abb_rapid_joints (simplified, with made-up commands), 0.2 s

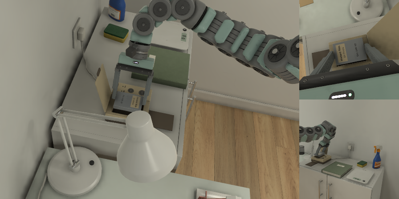R joints -26 11 28 17 78 -37 93, 606 114 88, -13 46 -88, 96 27 0, 91. Torso joints 427. Base. Camera 374 774 898, 16 -64 -75, -91 -40 15
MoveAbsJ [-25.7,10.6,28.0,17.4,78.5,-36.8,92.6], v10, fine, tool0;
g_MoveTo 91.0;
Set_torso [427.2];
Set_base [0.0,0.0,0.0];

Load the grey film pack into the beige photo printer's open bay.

MoveAbsJ [-26.2,10.4,27.6,17.1,77.1,-36.3,91.2], v80, fine, tool0;
g_MoveTo 85.2;
Set_base [0.0,-0.1,0.0];
